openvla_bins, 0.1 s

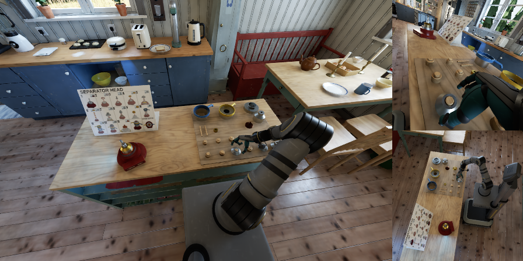R 247 103 776, -31 78 54, -71 -57 42, 45, tips 13 0 104, 13 78 105, 5 36 62. Base. Head -8 52. Camera 724, 0 -62 -79

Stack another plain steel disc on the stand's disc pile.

128 132 132 127 129 129 141 128 128 128 128 128 128 128 128 128 128 128 128 128 128
